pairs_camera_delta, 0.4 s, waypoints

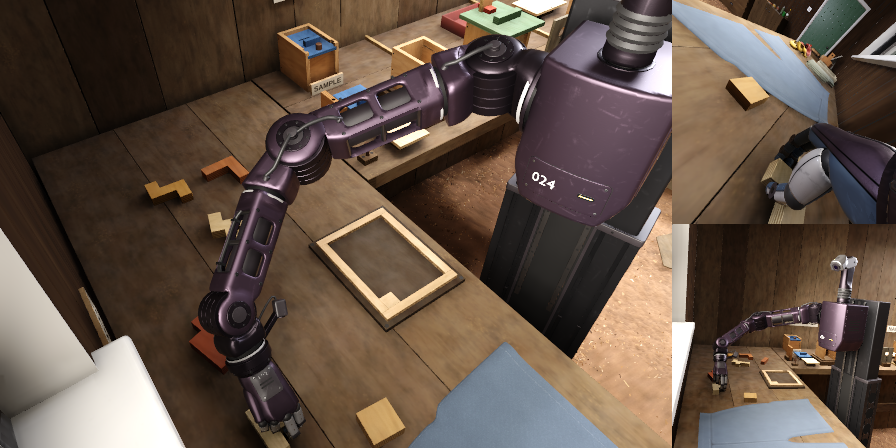R -79 294 787, 1 70 72, 61 56 -56, 22, tips 13 21 104, 20 56 105, 6 56 105, -8 33 51, -18 33 46. Base. Camera 795, -1 -70 -72

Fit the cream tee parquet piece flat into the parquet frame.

position x=+11 y=-27 z=-22 rotation rx=+0.1 ry=+5.3 rz=+5.3 grip=-15 thumb thumb_x=+1 thumb_y=+14 thumb_z=-4 index index_x=-1 index_y=-7 index_z=-2 middle middle_x=+0 middle_y=-8 middle_z=-3 ring ring_x=+0 ring_y=+0 ring_z=-3 little little_x=+0 little_y=+1 little_z=-2
